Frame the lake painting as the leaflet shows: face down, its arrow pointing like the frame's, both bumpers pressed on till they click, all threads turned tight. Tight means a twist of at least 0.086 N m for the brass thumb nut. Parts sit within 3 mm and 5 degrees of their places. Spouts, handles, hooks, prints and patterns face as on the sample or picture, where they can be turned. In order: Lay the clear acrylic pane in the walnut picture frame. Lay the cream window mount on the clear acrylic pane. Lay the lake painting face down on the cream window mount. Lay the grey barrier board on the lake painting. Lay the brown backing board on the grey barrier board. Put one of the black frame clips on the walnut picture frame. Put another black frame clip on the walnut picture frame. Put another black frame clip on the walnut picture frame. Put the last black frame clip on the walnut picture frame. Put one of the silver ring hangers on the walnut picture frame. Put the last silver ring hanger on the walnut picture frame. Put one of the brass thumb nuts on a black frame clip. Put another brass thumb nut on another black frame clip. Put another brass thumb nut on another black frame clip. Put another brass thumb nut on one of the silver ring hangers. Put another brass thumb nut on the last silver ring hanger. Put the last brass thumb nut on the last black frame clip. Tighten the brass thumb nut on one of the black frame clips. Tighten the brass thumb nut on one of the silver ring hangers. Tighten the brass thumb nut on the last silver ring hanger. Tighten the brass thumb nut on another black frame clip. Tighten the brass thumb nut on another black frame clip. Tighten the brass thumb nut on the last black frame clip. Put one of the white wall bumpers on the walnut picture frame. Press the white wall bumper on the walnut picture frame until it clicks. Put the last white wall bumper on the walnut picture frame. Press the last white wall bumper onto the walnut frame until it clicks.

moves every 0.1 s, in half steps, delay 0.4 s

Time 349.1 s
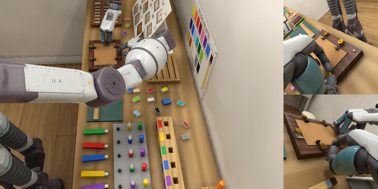C549 R496741516483598514425478563000t544596617i540635650m507550580e474670403 L462740546499600499526501597003t528459633i528426636m509444579e380631565

Lt498500500i499499500m500501506
L501500502t497499500m500500507
Ri498476506 L501492502i498500499m500500507
L503486505498492501500t498499500m500500507
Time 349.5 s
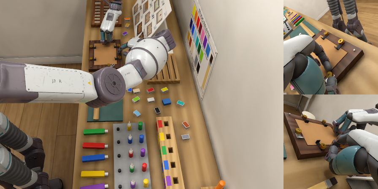C549 R497741516483598513425478563000t544596617i540636650m507550580e474670403 L462740546499600499526501597009t528462633i528423636m509444579e380632565

L506486506498476501500m500501506
L505494509500458500500m500501506
L506500510499442498500
L506502513499434498500e442484512
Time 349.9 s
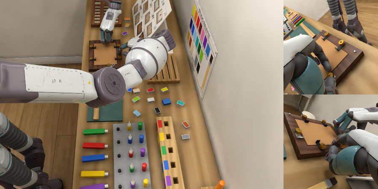C549 R497741516483598513425478563000t544596617i540636650m507550580e474670403 L462738546499600499523501597007t525461633i527422635m509445587e379630566

L506502513499432498500e439480512
Ri497476505 L507502512499432498500
L506502510497432499500
L506502510499436498500
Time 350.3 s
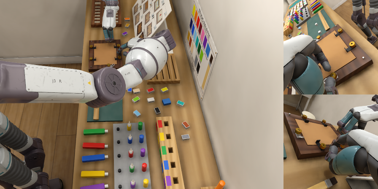C549 R497741516483598513426478563000t544596617i540636650m507550580e474670403 L463737548499600499484501599007t525461633i526422635m509446592e369628568

L505504511499446498500
Ri498475506 L504504507498464497500
hold
hold
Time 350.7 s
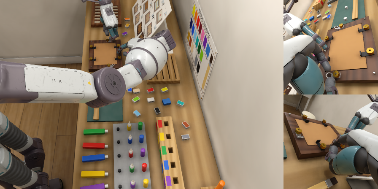C549 R497742516483598513425478563000t544596617i540636649m507550580e474670403 L465736549500600499438501579007t525461633i526422635m509446593e357624570

Ri498474507 L504504502500500500500
hold
hold
Ri497475507 L496500498
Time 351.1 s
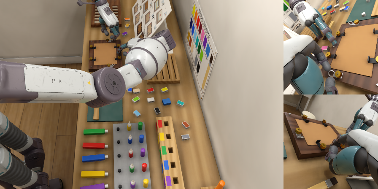C549 R497742516483598513425478563000t544596617i540636649m507550580e474670403 L465736550501600498427502568007t525461633i526422635m509446593e353623570

L488496491
L473492483
L461490475
Ri498474506 L450494465
L443502460500502500500
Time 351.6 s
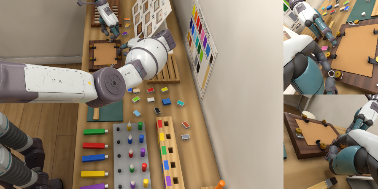C549 R497742516483598513425478563000t544596617i540637649m507550580e474670403 L464736549501600498427502568007t525461633i526422635m509446593e352622570

L446510462
L458516470
Ri498475506 L471518480
L484516489499502503500
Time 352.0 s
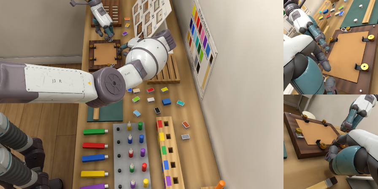C549 R497742516483598513425478563000t544596617i540636650m507550580e474670403 L454733542502600499427502568007t525461633i526422635m509446593e342618570

L495508496
L500504500498500501500
hold
hold
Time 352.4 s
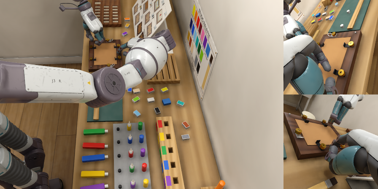C549 R496741516483598513425478563000t544596617i540636650m507550580e474670403 L445736536502600499427502568007t525461633i526422635m509446593e338617570

Ri498476506 L502504499500516500500t500502500i500498500
L500506496500536500500
L500506493501550502500e537512503
L499506491499560503500
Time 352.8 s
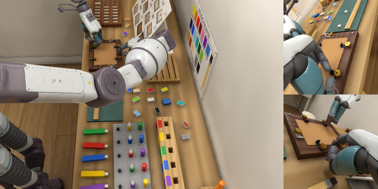C549 R496741516483598513425478563000t544596617i540636650m507550580e474670403 L445736536501600499427502569007t525461633i526422635m509446593e338617570

L499504491499566503500
L496506490499564503500
L500510493499548503500
L501516497501530502500
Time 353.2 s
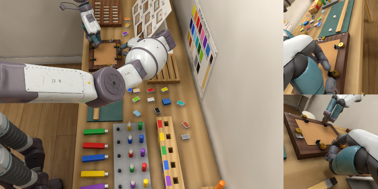C549 R497741516483598513426478563000t544596617i540636650m507550580e474670403 L444737534501600499450501587009t525463633i526421635m509446593e344620570

L501518502501514502500
L502516503
L510512513
Ri497476506 L515506521
